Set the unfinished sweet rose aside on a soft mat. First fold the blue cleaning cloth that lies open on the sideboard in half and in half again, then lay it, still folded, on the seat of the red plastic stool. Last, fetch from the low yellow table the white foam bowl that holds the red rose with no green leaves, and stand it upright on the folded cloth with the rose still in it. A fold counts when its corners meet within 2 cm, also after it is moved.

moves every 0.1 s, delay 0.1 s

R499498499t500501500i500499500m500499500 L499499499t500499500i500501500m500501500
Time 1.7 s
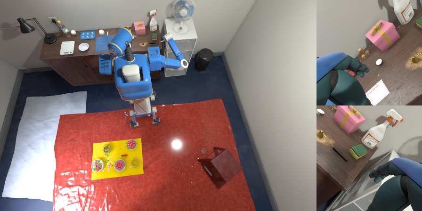C570 R519824569500600500485500599096t515488623i521606624m504606625e564806480 L420816575500600500515500401096t515512623i521394624m504394625e389828507

R490497503500496501500t500512501i500488501m500488500 L484500497500504498500t500489501i500512501m500512500e482502499
R475496508499491503500t500512501i500486501 L461501493500509496500t500488501i500514501e454505496
R463495512498487505500t500514501i500487500m500488500 L443502491500513495500t500486501i500513500m500512500e434505491
R459494514498486505500t500512500i500488500m500488500 L438503490499514494500t500487500i500512500m500512500e428501485
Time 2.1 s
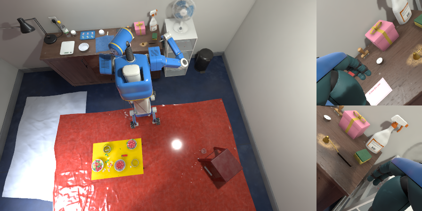C570 R513823571497600499476501597080t515499624i521593625m504595625e563806484 L411816574503600500507500400081t515501624i521407625m504405625e381830506

R460494514498486505500t500512500i500488500m500488500 L439503490499515493500t500488500i500512500m500512500e438500480
R462495514498486506500t500512500i500489500m500488500 L441502489499515494500t500488500i500511500m500512500e444498476
R463495513498485506500t500504500i500495500m500495500 L442503490499515494500t500496500i500505500m500505500e442492473
R463495514498485506500t500503500i500496500m500495500 L443502490499514494500t500497500i500504500m500505500e447489472
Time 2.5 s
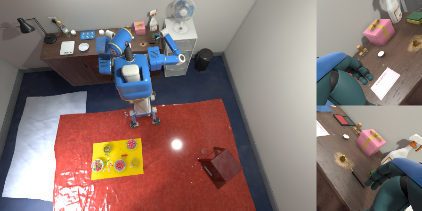C570 R496821577490599494457501590051t515513625i521579625m504581625e558807497 L386818570511599497486499401052t515487625i521421625m504419625e354830497

R462495514498486505500t500503500i500498500m500496500 L442503490499514494500t500497500i500502500m500504500
R462495514498486505500 L442503490499514494500
R472496510499489504500t500505500i500496500 L457502493500511495500t500491499i500506499m500503499
R487497504t501513498i500491499m500495499 L480500496t500499500i500501500m500501500
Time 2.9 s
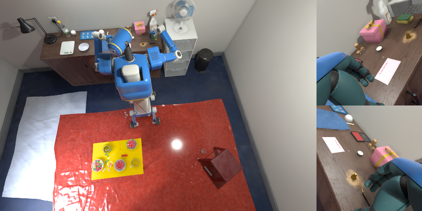C570 R480820583485598488439501579045t515516625i521576625m504577625e550808511 L362820566518598493466500406045t515484625i521424625m504423625e337826486

Rt500501500i500501500m500499500 Li500499500
R502499498t500497500m500501500
Lt500501500
hold
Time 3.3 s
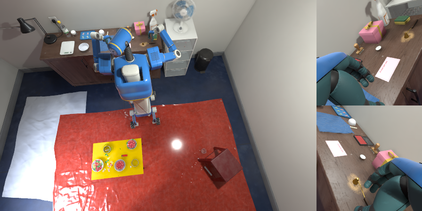C570 R478820583484598488437500578041t515519624i521575625m504576625e548808513 L360820565520598493464501407044t515483624i521424625m504424625e335826485

hold
R500498498t500499500
hold
hold
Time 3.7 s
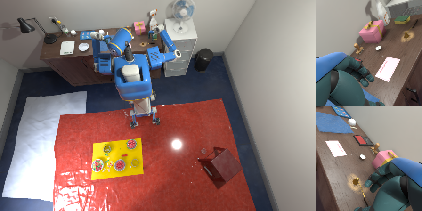C570 R478820583484598488437500578044t515518624i521576625m504576625e548808513 L360820565519598493464501407044t515482624i521424625m504424625e335826485

R500498499
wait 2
B500501500
B501506500
B504515501
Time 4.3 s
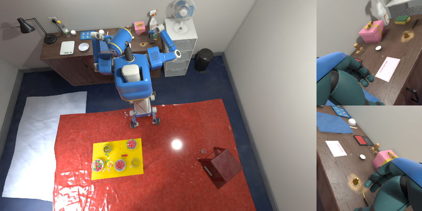C570 R478820583484598487437500578044t515517624i521576625m504576625e548808513 L360820565519598493464500407044t515482624i521424625m504424625e335826485

R497498499500500500500 B507526501
B509536501
L492501499 B511545501
B513552502
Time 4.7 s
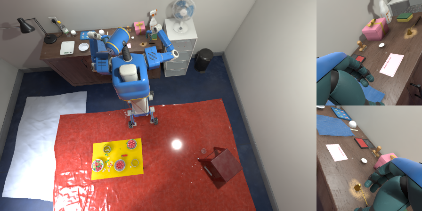C570 R469820585483598487437499578044t515517624i521576625m504576625e537808515 L350820566519598493464500407044t515482624i521424625m504424625e324826485

B514558502
B515561502
B516563502
B516564502
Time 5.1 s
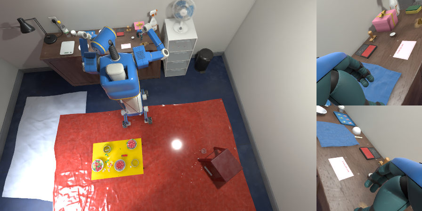C570 R441819587484598487437500577044t515517624i521576625m504576625e511808517 L322820567520598493465500406044t515482624i521424625m504424625e298826486

B515563502
B515560503
B514557503
B512550502
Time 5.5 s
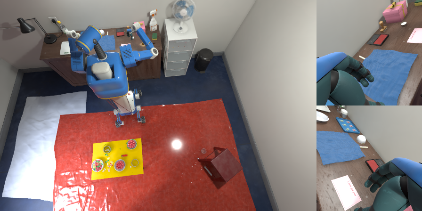C570 R412820589484598487436500577044t515517624i521576625m504576625e483808520 L293820569520598493465501406044t515482624i521424625m504424625e270826488

B510543501
B508533501
B506524501
B504513501
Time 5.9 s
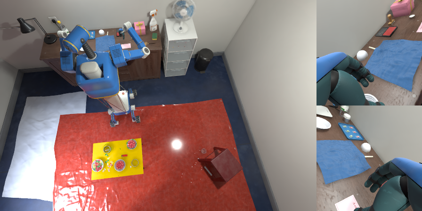C570 R390819590485598487436500577044t515517624i521576625m504576625e463808522 L272820570520598493466501406044t515482624i521424625m504424625e250826489

hold
hold
hold
hold
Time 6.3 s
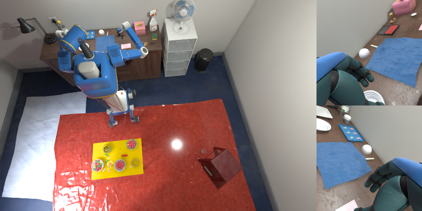C570 R388820591484598487436500577044t515517624i521576625m504576625e459808522 L269820570520598493466501406044t515482624i521424625m504424625e247826490

hold
hold
hold
hold
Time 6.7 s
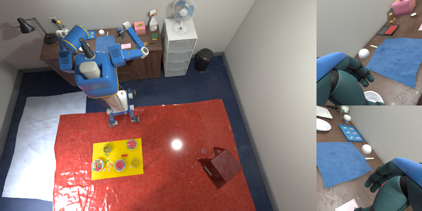C570 R388820591484598487436500577044t515517624i521576625m504576625e459808522 L270820570520598493466500406044t515483624i521424625m504424625e246826489

hold
R486511507501505498500t500496500i500504500m500504500 L510511511500494502500t500503500i500496500m500496500
R470524516502511496500t500489500i500511500m500511500 L520524523500488505500t500511500i500489500m500489500
R462531521503513495500 L525530529501485506500
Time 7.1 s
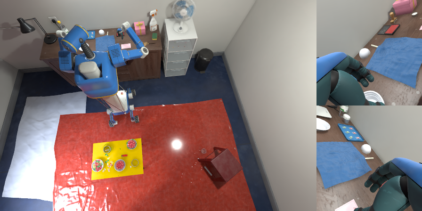C570 R386821592485598488438500578046t515517624i521577625m504577625e458809523 L271821572519598494469500405045t515483624i521423625m504423625e247826490

R462531522503513495500 L525530529501485506500i500493500m500493500
R464529520503513495500 L524529528501485506500
R464529519503513495500 L525529528501485506500
R463529520503513495500 L525529528502485506500
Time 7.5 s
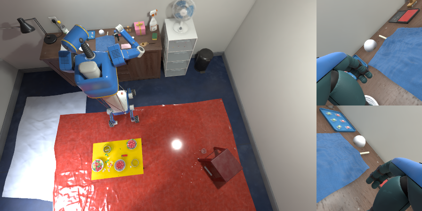C570 R371834601490599493453502588065t515507624i521587625m504587625e445814531 L280835584511599497490498401065t515493624i521413625m504413625e255830494

R463530520503513495500 L525529528502485506500
R464530520504514495500 L524529528501485506500
R467529518503513495500 L522528526501486505500
R472528514502509497500 L519527521501490504500
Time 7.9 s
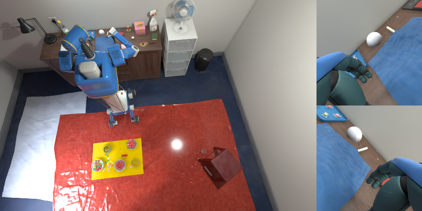C570 R356847610497600498471501596066t515507624i521587625m504587625e429819537 L290847597503600499512499401066t515493624i521413625m504413625e266832500

R479525511502504499500 L514525515501495502500
R487522506 L510522510
R492518503501500500500 L506518505
R497514501 L503514502
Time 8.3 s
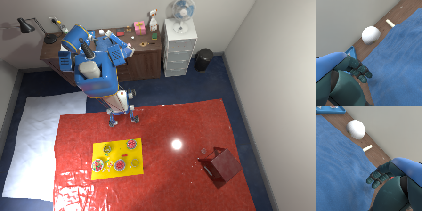C570 R346859615500600500479500598066t515507624i521587625m504587625e417821538 L296859604499600500521500402066t515493624i521413625m504413625e274832504

R499510500 L501510500
R500505499 L500505499
hold
hold
